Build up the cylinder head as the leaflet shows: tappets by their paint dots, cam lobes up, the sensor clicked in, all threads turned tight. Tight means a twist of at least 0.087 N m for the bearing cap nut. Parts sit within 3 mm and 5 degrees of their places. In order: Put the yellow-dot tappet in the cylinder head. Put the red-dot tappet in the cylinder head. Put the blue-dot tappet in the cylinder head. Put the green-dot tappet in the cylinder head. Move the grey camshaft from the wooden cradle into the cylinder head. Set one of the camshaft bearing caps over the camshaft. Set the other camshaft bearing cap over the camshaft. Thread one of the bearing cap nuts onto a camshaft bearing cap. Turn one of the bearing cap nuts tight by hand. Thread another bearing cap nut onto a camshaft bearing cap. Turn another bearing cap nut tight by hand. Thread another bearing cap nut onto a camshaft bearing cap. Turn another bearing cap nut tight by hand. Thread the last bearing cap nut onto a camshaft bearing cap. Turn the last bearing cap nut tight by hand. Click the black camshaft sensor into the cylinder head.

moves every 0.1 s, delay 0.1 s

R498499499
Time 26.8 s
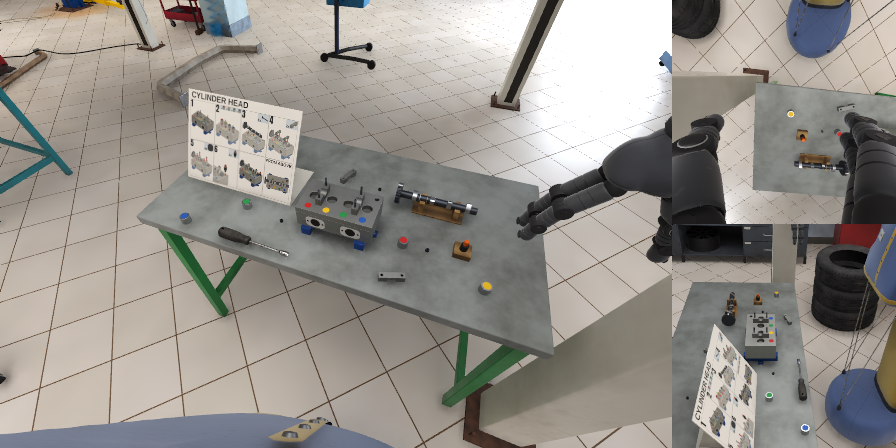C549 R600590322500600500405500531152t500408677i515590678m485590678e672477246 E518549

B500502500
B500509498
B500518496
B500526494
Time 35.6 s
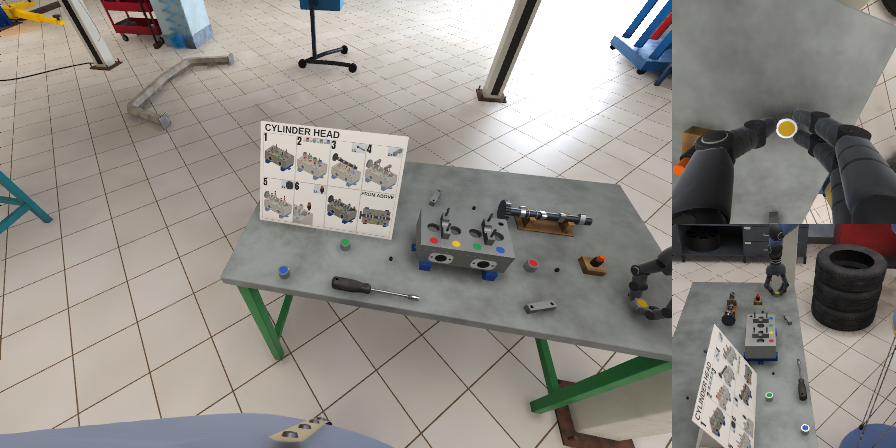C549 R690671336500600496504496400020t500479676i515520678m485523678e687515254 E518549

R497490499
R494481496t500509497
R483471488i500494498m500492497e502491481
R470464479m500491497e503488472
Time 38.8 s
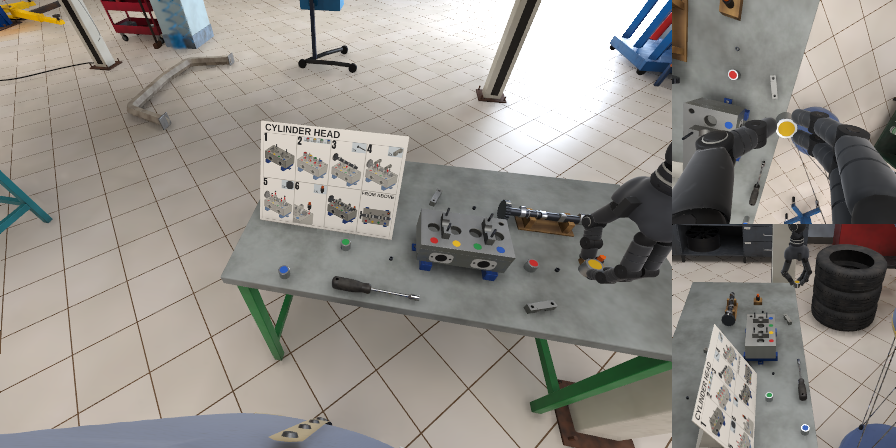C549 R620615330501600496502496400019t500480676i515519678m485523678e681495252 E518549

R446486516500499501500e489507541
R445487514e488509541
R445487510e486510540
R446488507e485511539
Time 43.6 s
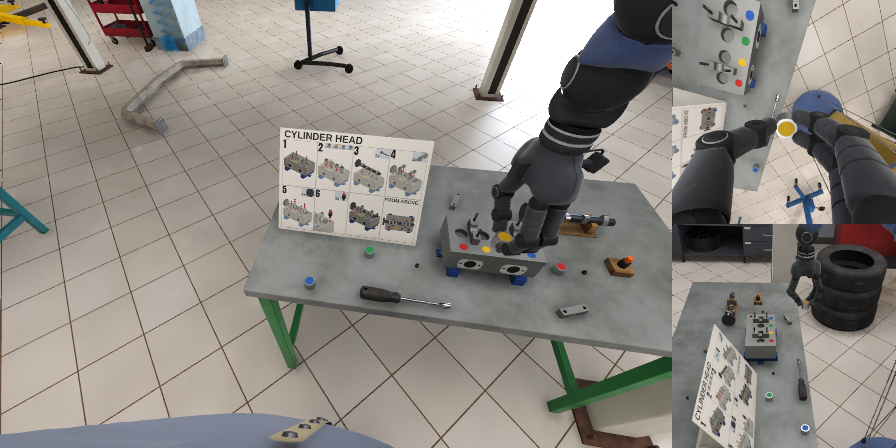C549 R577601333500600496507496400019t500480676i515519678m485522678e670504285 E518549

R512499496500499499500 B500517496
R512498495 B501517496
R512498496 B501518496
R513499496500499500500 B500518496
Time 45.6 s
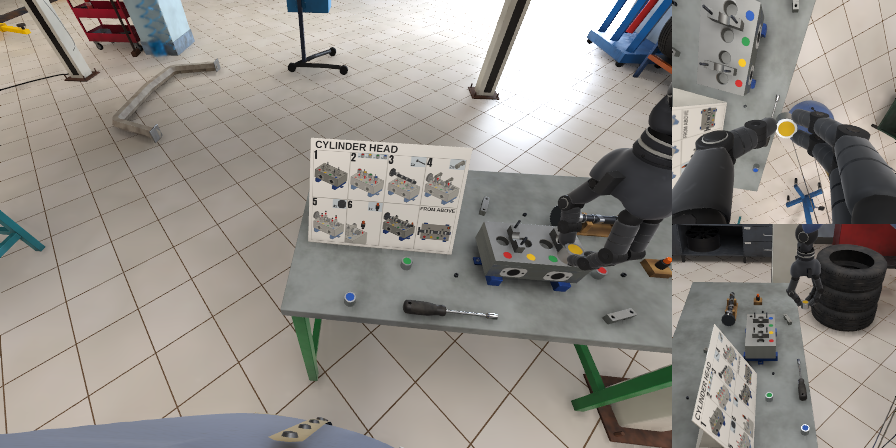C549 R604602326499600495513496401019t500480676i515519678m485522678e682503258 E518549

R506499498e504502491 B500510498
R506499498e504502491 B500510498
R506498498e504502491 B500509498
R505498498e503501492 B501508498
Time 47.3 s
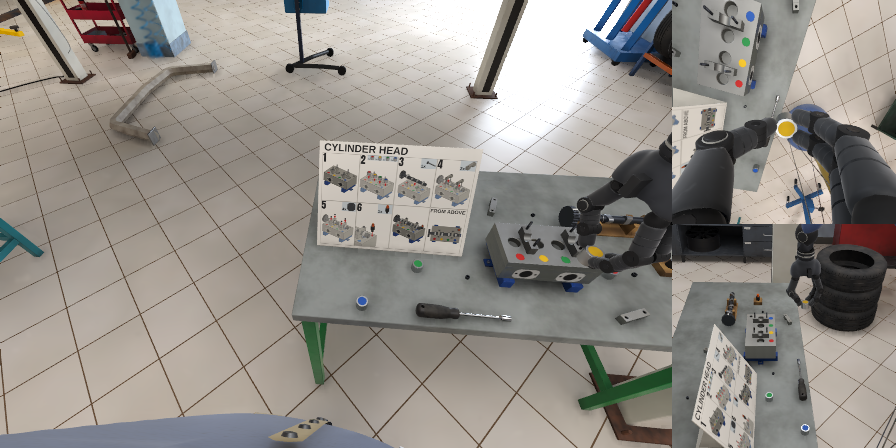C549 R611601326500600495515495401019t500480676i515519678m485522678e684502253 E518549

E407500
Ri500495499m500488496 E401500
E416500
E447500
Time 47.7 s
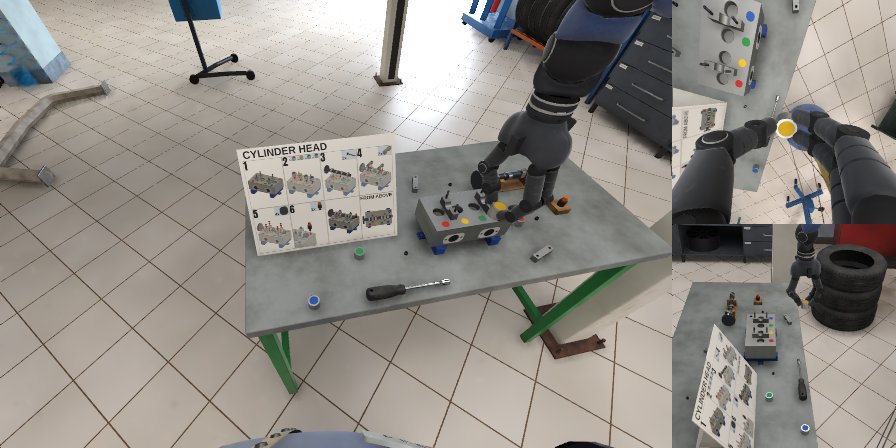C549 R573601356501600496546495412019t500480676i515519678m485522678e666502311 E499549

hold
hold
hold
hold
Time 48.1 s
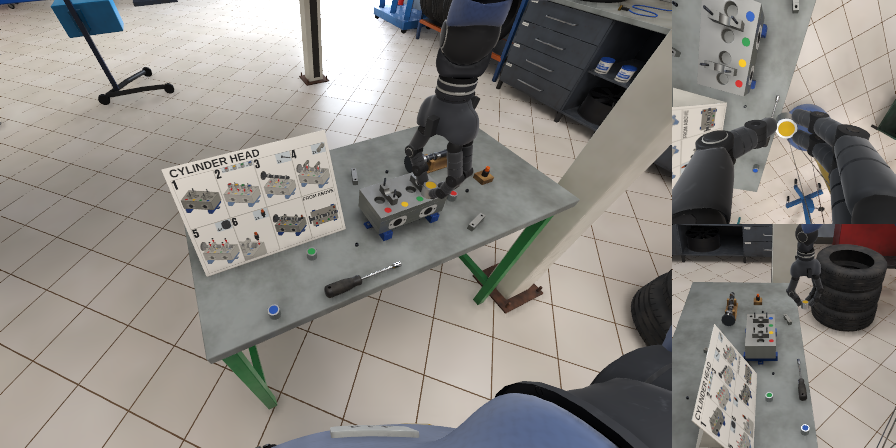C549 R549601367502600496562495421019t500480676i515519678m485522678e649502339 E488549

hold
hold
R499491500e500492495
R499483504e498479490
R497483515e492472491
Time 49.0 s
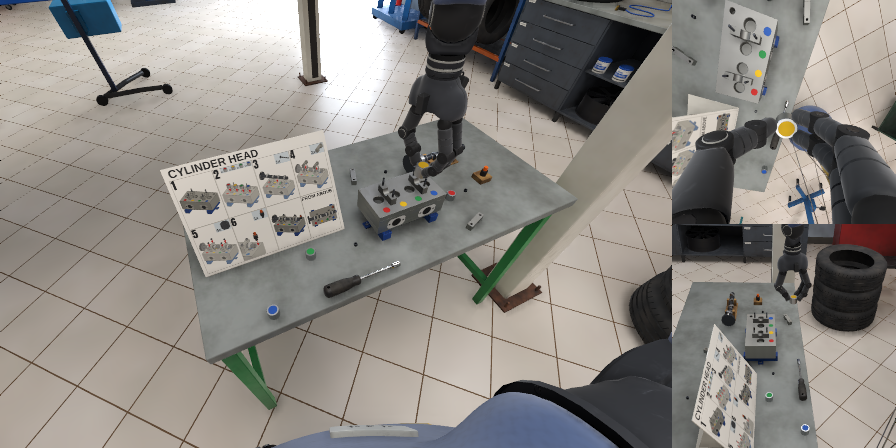C549 R547598379502600495562495422019t500480676i515519678m485522678e640486338 E488549

R496545548502501500500e475512528
R497549545e479526532
R496550543e479529532
R496547534e482528528
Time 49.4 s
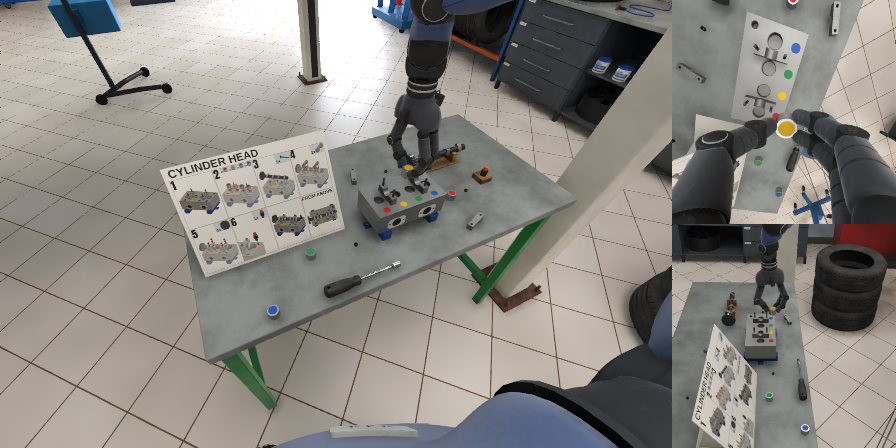C549 R545619402503600495561494421019t500480676i515519678m485522678e626487348 E488549

R496541523e487527522
R497530511e494521514
R498520503e499516509
R499509499
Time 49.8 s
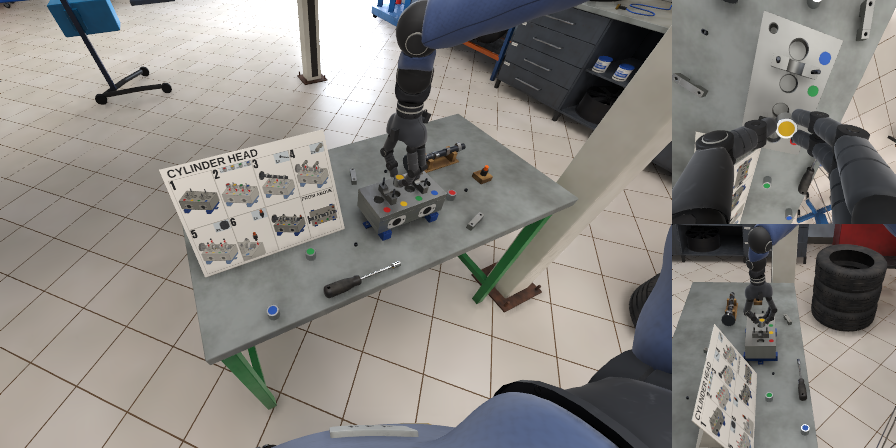C549 R544635411503600495561495421019t500480676i515519678m485522678e619496358 E488549

hold
R499499498
hold
hold
R498500501501500499500
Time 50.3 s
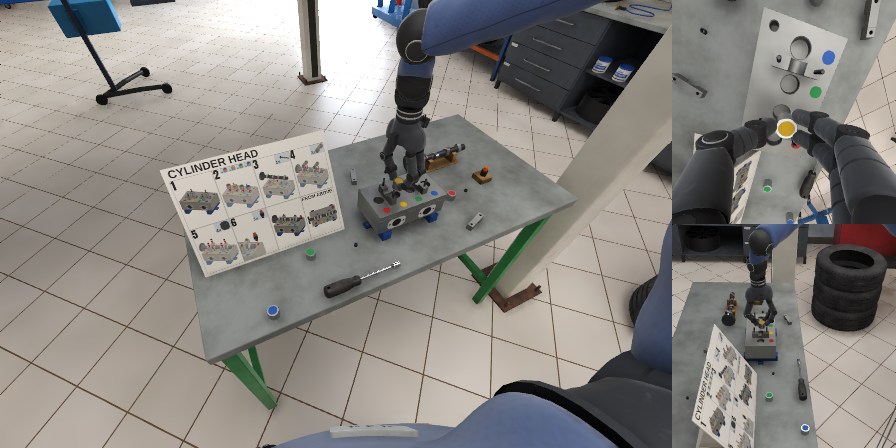C549 R544637412502600496561496421019t500480676i515519678m485522678e620498359 E488549

R497501502501500498500
R497504501
R498508500
R500511499
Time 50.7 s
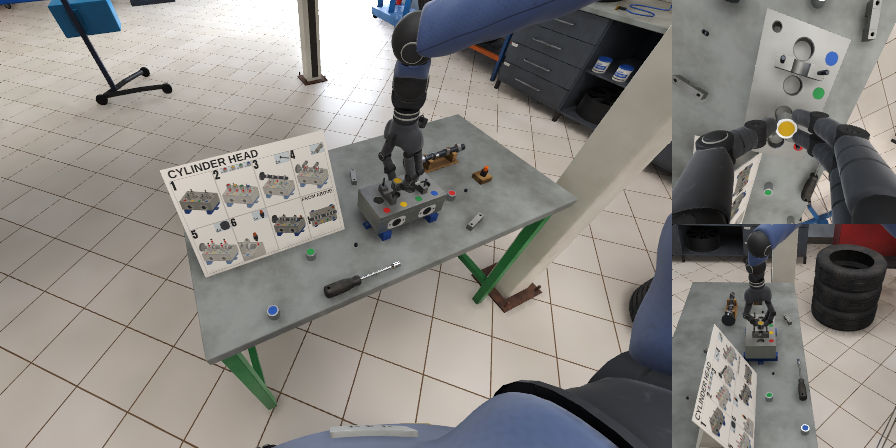C549 R544638413504600497561495421019t500480676i515519678m485522678e617498360 E488549

R500511499
hold
R499501498
hold
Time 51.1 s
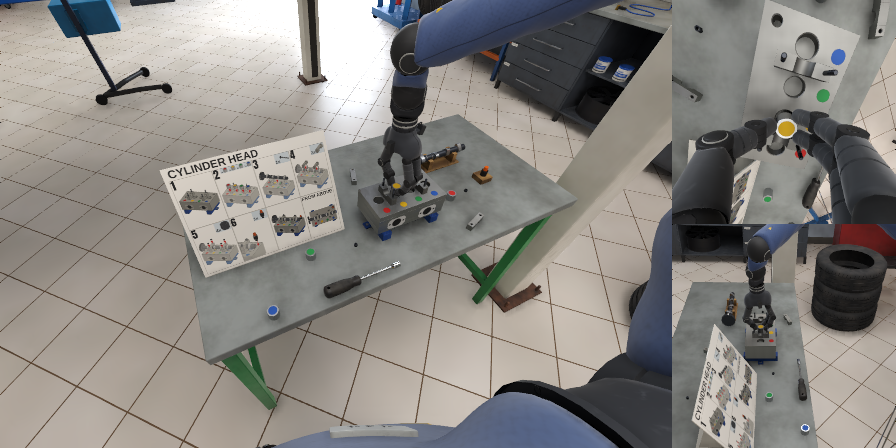C549 R544643413504600497561495421019t500480676i515519678m485522678e617500361 E488549

hold
R499498499
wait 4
R500498499
hold
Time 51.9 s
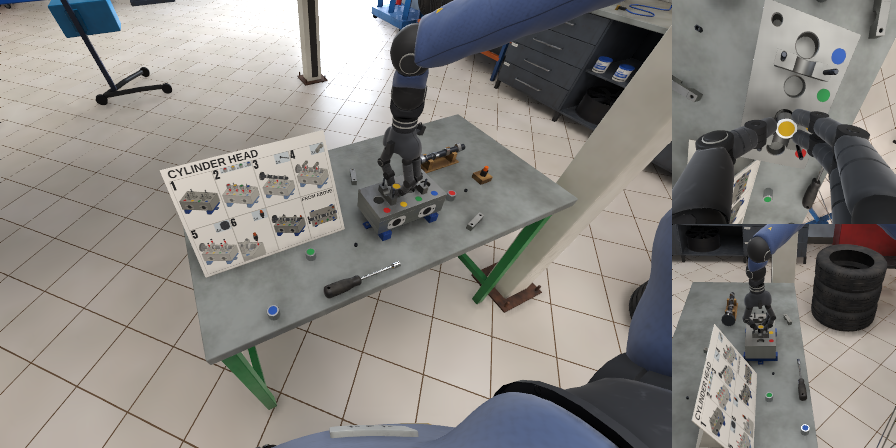C549 R544643413504600497561495421019t500480676i515519678m485522678e617500361 E488549

hold
R499498499
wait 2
R499499499
R499501499501500500500
R499502499
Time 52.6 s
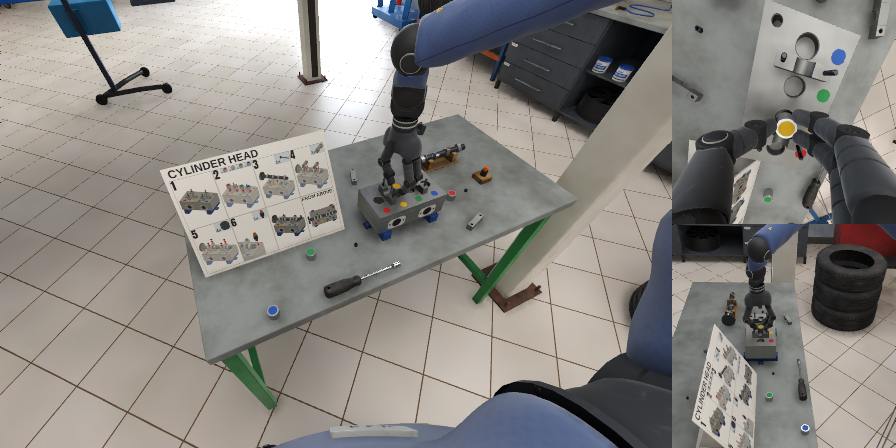C549 R544643413504600497561495421019t500480676i515519678m485522678e617500361 E488549

R500502499
R499502499
R499502499
R499502499
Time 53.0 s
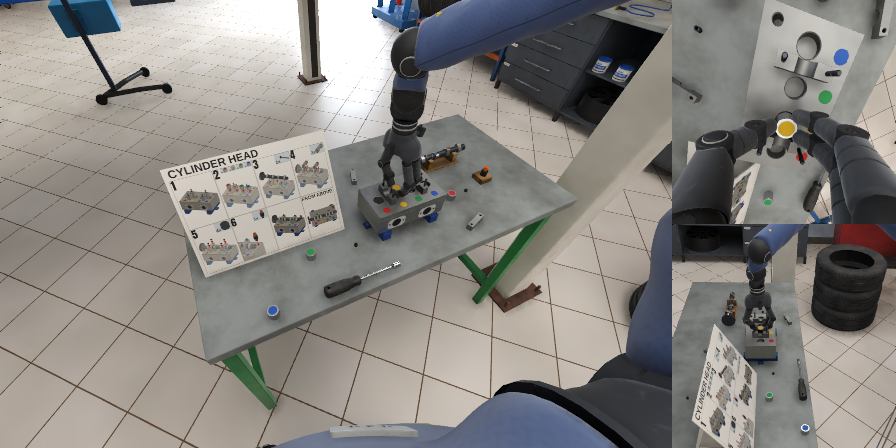C549 R544645413504600498561496421019t500480676i515519678m485522678e617501362 E488549

R499502498
hold
R499500499
hold
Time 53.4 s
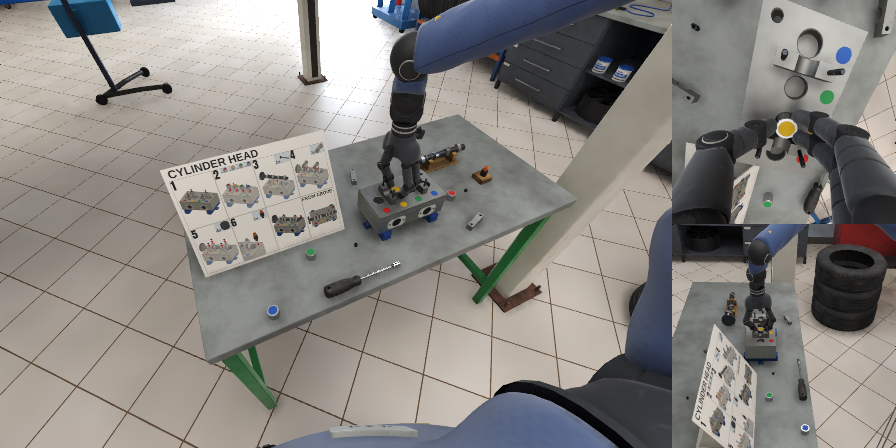C549 R544646413504600498561496421019t500480676i515519678m485522678e616502362 E488549

hold
Rt500508497i500496498m500490496
Rt500503499i500499499m500497499
Rt500499500i500501500m500501500
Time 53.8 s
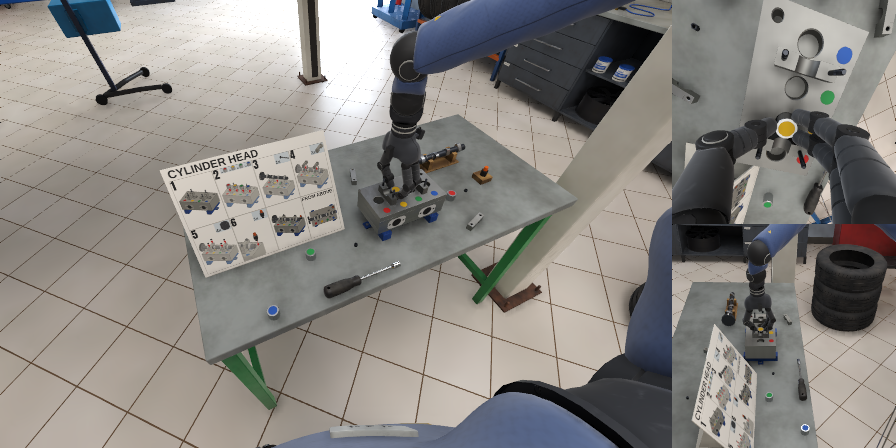C549 R544646413504600498561496421019t500480676i515519678m485522678e616502362 E488549

Rt500498500i500502500m500502500
Rt500497500i500503500m500503500
Rt500496500i500505500m500504500
Rt500492500i500508500m500507500
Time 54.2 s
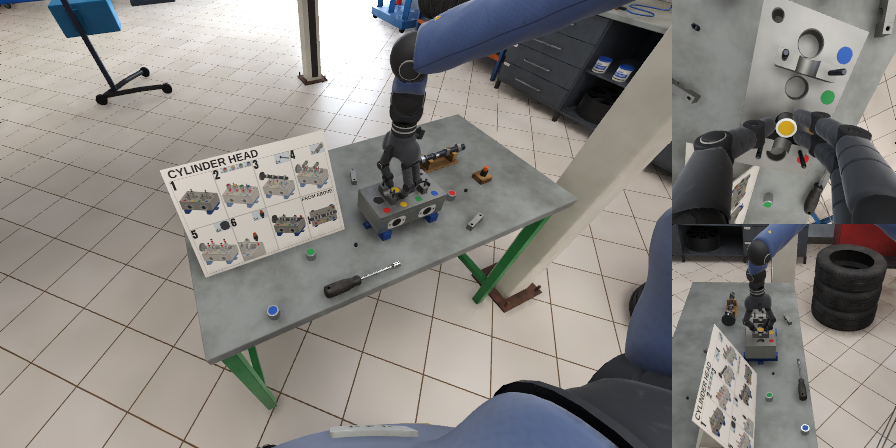C549 R544646413504600498561496421023t500477677i515521678m485525678e616502362 E488549

Rt500494500m500505500
Rm500501500
Rm500499500
Rt500499500
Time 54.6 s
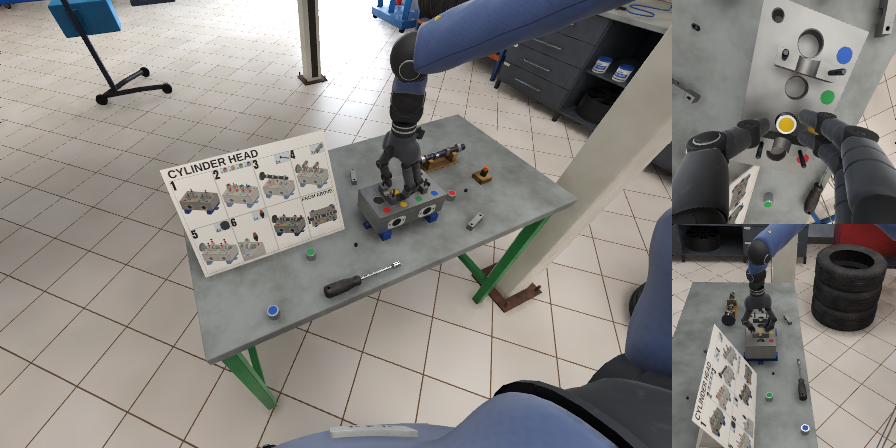C549 R544646413504600498561496421037t500470677i515529678m485529678e616502362 E488549

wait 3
R500490499m500501500
R502480498e506495494
R510471491500501500500e516491487
R521469482500502500500e527489479
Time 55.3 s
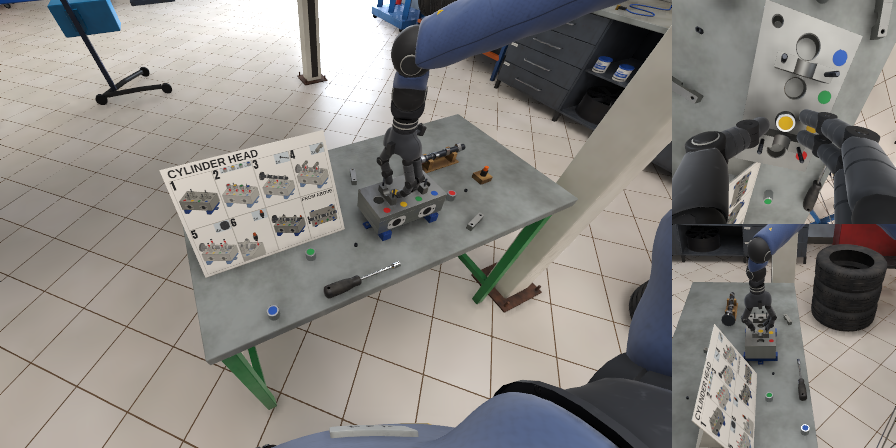C549 R544642413504600498561496421037t500469677i515529678m485529678e618500361 E488549

R536475472500504500500e542493470
R548486463500507500500e553503464
R553496460500509500500e558511460
R553501460500510501500e558517457
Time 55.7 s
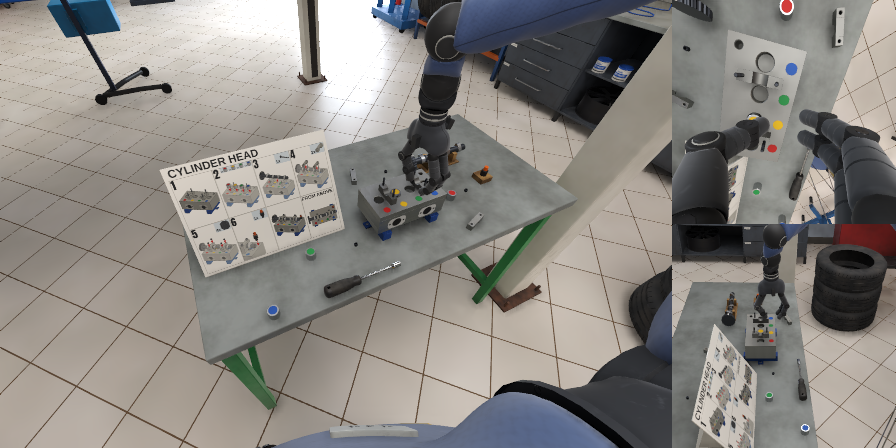C549 R559633402503600499556497417038t500469677i515529678m485530678e636497348 E488549

R553504460500510500500e557522455
R551505460500510500500
R547507463500509500500
R544507466500509500500
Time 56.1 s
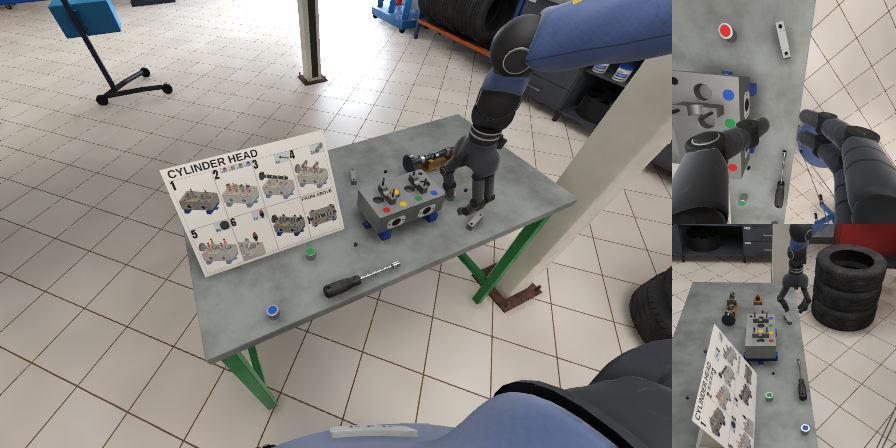C549 R582635386501600499544499410038t500469677i515529678m485530678e660506328 E488549

R542506468500508500500e542540452
R538506471500506500500e537544454
R535506473500505499500e532545456
R527504479e521533467
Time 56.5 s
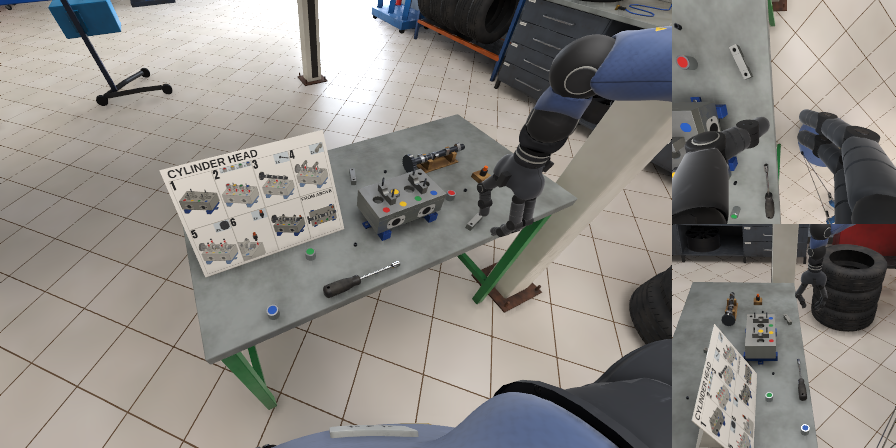C549 R600638373499600500533501406038t500469677i515529678m485530678e679522306 E488549

R519503485499502498500e513520478
R509501492e506507490
Re502502497
R500499498500500499500
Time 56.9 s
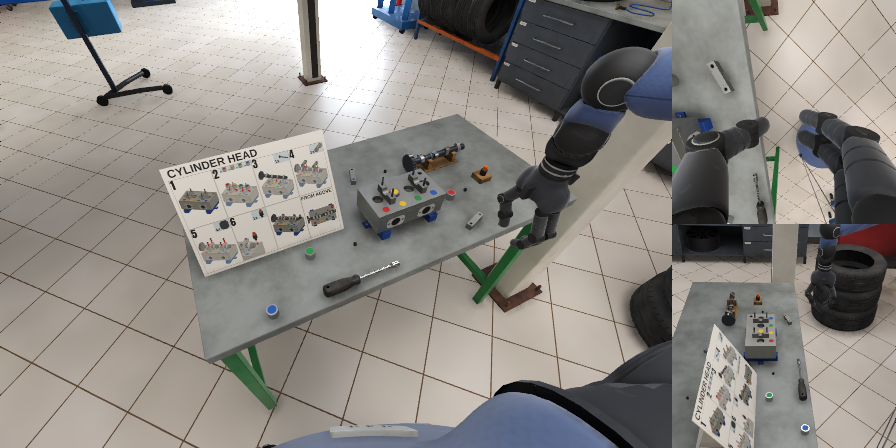C549 R608640367499600500530500405038t500469677i515529678m485530678e686532296 E488549

hold
R500498499
hold
hold
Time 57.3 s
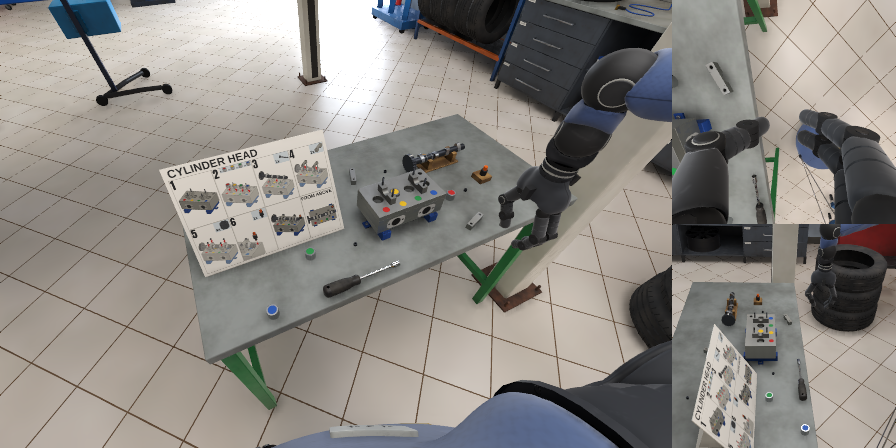C549 R609640366500600500530500405038t500469677i515529678m485530678e686532295 E488549

hold
hold
R500498499
hold
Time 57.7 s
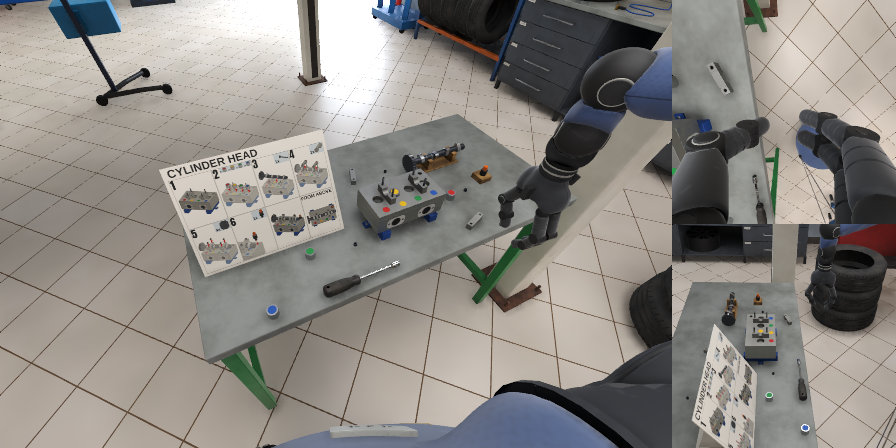C549 R609640366500600500530500405038t500469677i515529678m485530678e686532296 E488549

R500499499500501500500e502503497
R501499499e502501496
R501498499
R501497499
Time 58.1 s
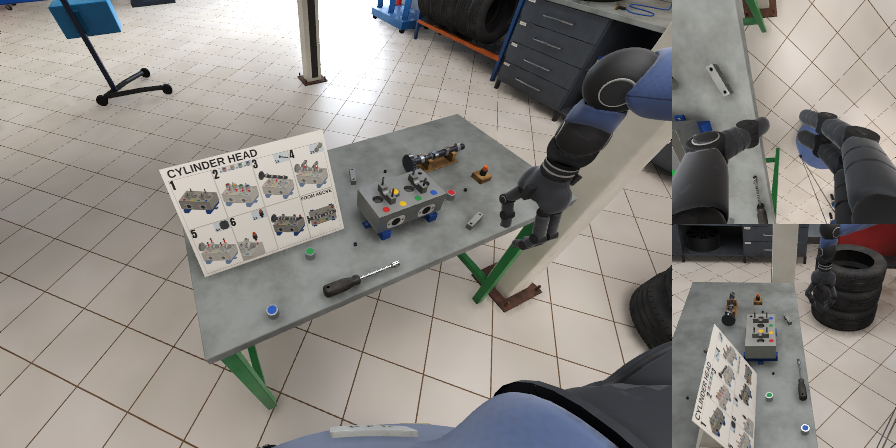C549 R610640366500600500529500404038t500469677i515529678m485530678e686531295 E488549

R501498500500501500500
R501498500e504505495
R501498500501501500500e503505495
R502498500e503507495
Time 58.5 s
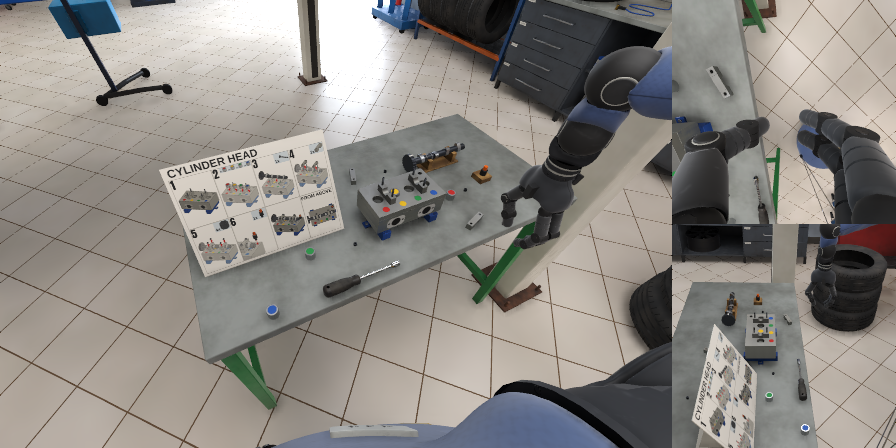C549 R610640367500600500528500404038t500469677i515529678m485530678e686532295 E488549

R502499499e504506494
R502499499500501501500e503506494
R502498500e503505494
R502498500501501500500e503506494
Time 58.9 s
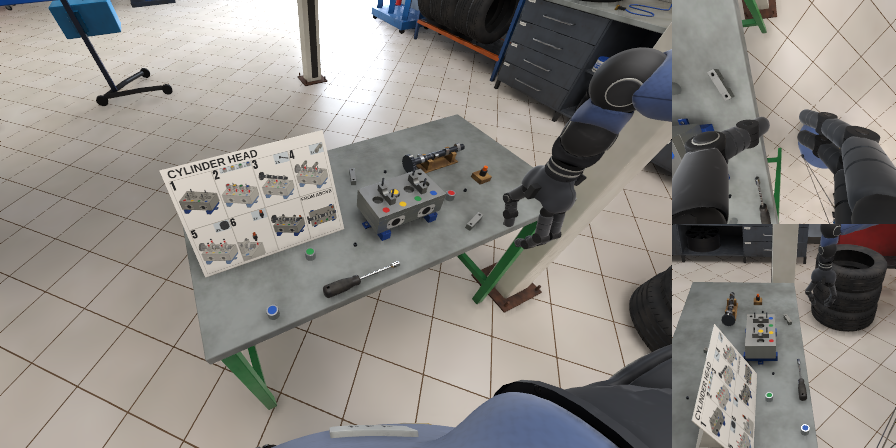C549 R612640367499600501527501404038t500469677i515529678m485530678e687533293 E488549

R502498501501501500500e504507493
R503498500e502506496
R503498500500501501500e502507495
R502499500e504507493
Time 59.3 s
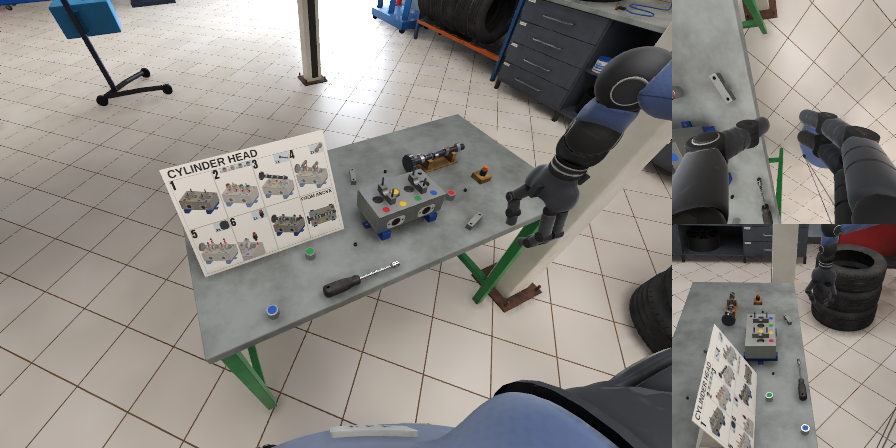C549 R613640368498600501526502403038t500469677i515529678m485530678e688534291 E488549

R502499501501501500500e503509495
R502498501501502500500e502507496
R502498500e504506493
R503499500500501501500e503509494
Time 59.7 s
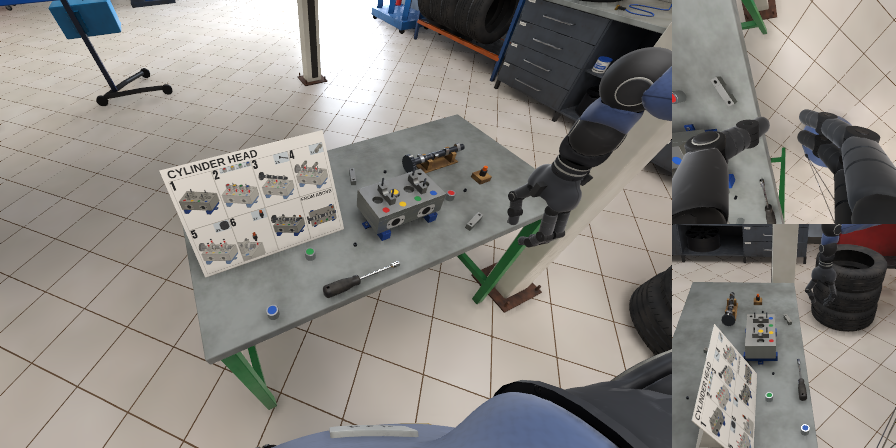C549 R614640368497600502524503403038t500469677i515529678m485530678e688535290 E488549

R503499501501501501500e503508493
R502499501501501501500e503507493
R501499501e503510495
R501499501500502501500e502512497
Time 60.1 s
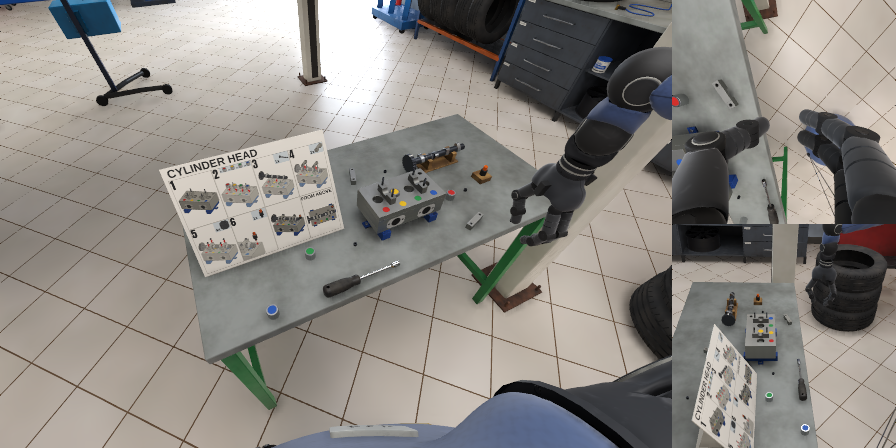C549 R616639369496600503523504403038t500469677i515529678m485530678e689535287 E488549

R502500501e502511497
R502500502501501501500e502509495
R501500502501501501500e503508494
R501499502501501501500e501509497
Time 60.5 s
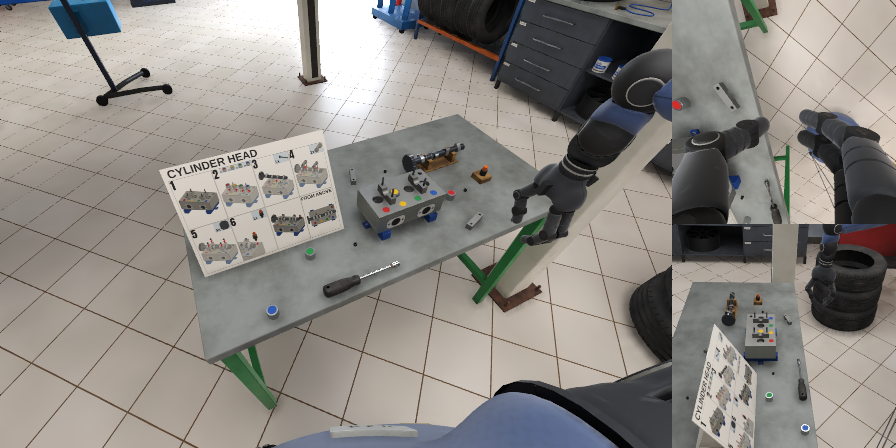C549 R617640370494600504521505402038t500469677i515529678m485530678e690538286 E488549

R500500502501501501500e502509496
R500500502501501501500e500507498
R500500502500501501500e502506497
R500500503500501501500e501505499
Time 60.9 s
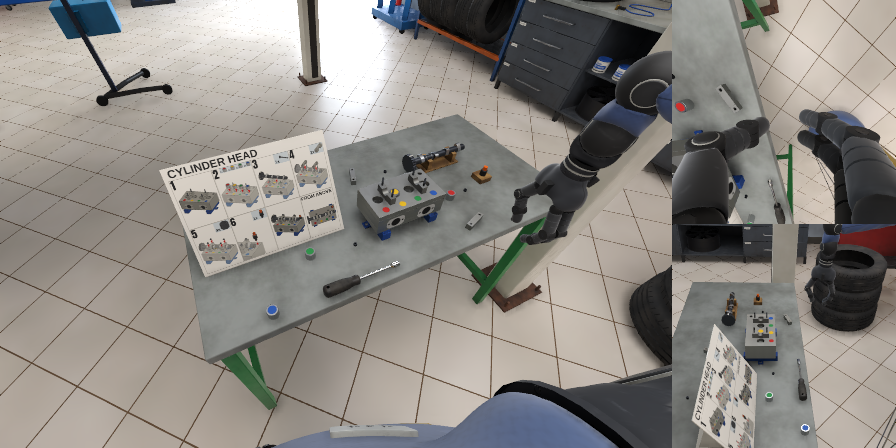C549 R618641371492600504519506402038t500469677i515529678m485530678e691542284 E488549

R499500503501501501500e501503497
R499500503501501501500e502503496
R499500503e501505499
R499500503500501501500e502504499
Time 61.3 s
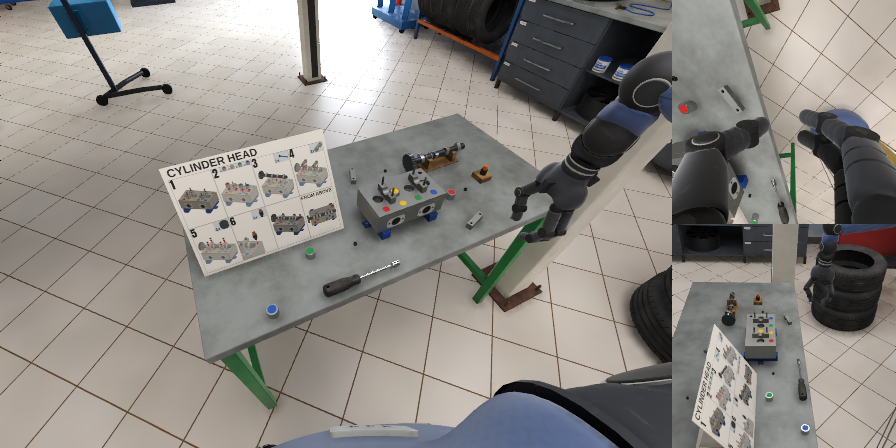C549 R618641373491599505517507402038t500469677i515529678m485530678e691545284 E488549

R498502503500501502500e501503498
R498500504e501502499
R498500503501500501500e500504500
R497499504501500501500e501502499
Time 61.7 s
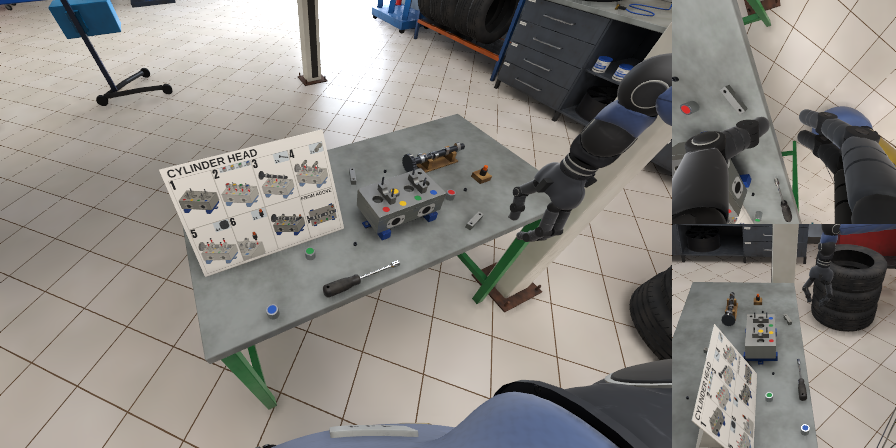C549 R618643374488599505516507402038t500469677i515529678m485530678e691548284 E488549

R496501504501500502500e501505501
R497501504
R496499505501500501500
R496500504501500501500
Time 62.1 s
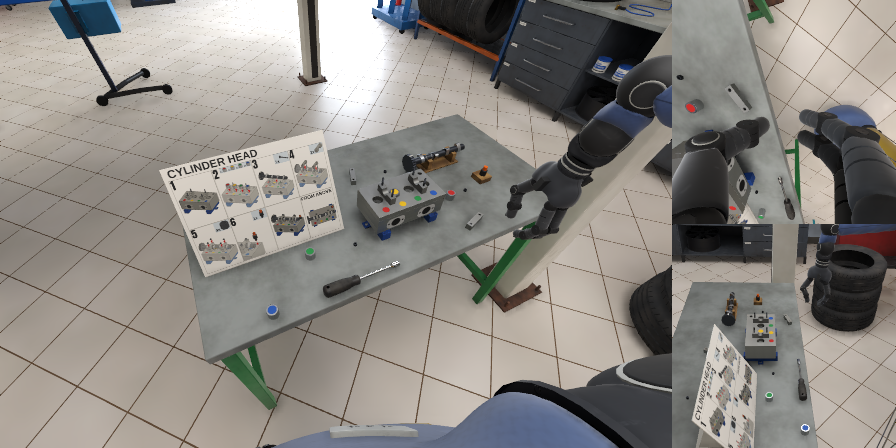C549 R617643377486599507516509402038t500469677i515529678m485530678e691551284 E488549

R496500504501500501500
R496500505501500501500
R496500506501500502500
R495500506
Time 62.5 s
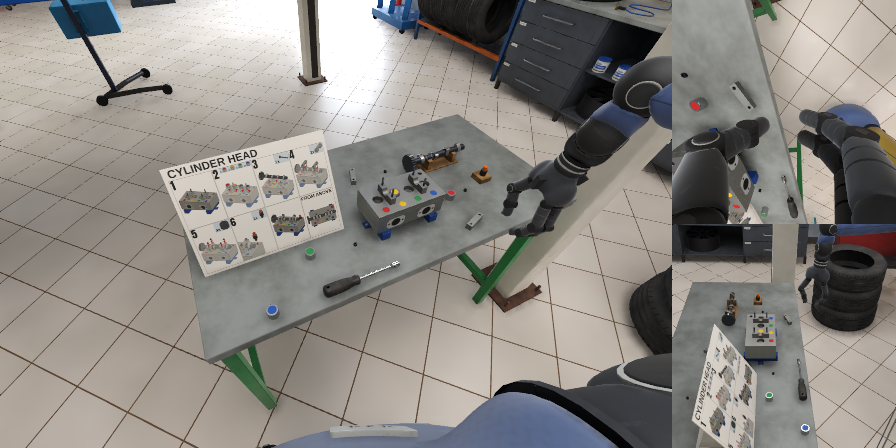C549 R615644379484598508516510402038t500469677i515529678m485530678e691553285 E488549

R495499505
R495499506501500501500
R494498506
R494498506501499501500
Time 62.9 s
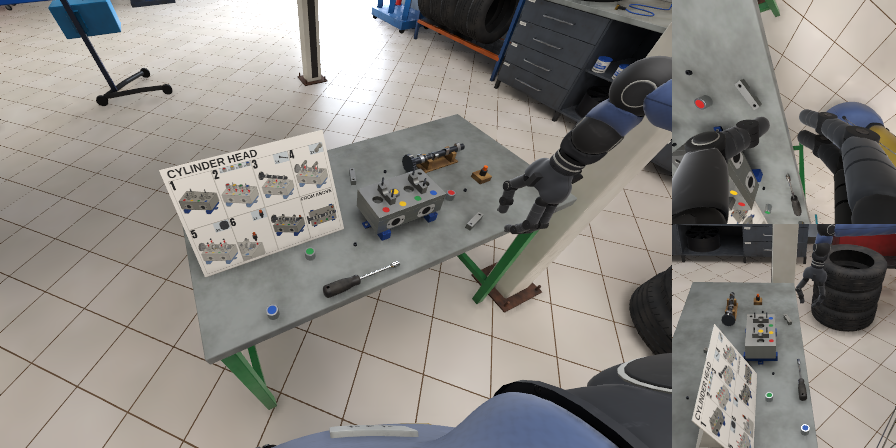C549 R614644382483598508516511402038t500469677i515529678m485530678e690556287 E488549

R494498507
R495498507501499501500e499499506
R494498506
R494497507501499501500
